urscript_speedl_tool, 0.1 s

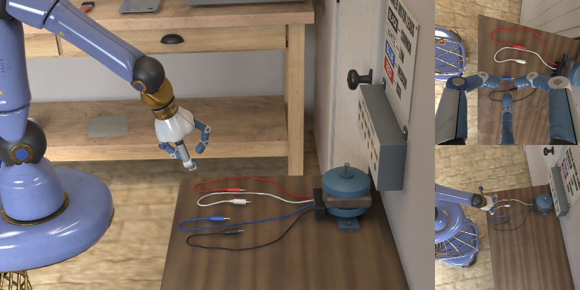R -97 735 1258, 30 93 22, 88 -17 -44, 28, tips 0 -22 133, 19 11 133, -19 11 133. Base. Camera 885, -3 49 87, 100 6 0

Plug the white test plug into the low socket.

speedl(in_tool([0.030, -0.006, 0.081, -0.33, -0.03, 0.67]), a=5)
rq_move(204)
set_thumb([0.000, 0.000, 0.000])
set_index([0.000, 0.000, 0.000])
set_middle([0.000, 0.000, 0.000])
set_base([0.000, 0.000, 0.00])
